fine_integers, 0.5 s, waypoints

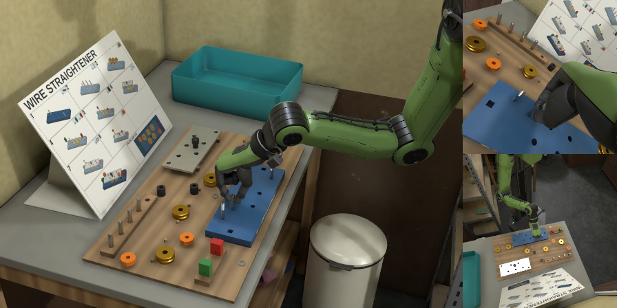R 456 -289 60, 0 0 -100, 88 -47 0, 0, tips 15 37 124, 16 56 125, 6 44 63, -10 42 56. Base. Camera 621 657 808, -14 -82 -55, -99 15 2
45579,-28944,6029,-26915,-16156,34,0,1504,3661,12395,1603,5633,12518,644,4430,6330,-1013,4231,5635,0,0,0

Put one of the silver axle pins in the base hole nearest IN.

45564,-28870,5268,-26810,-16329,33,0,1745,4865,11991,1776,4534,12116,635,4426,6310,-1008,4152,5679,0,0,5
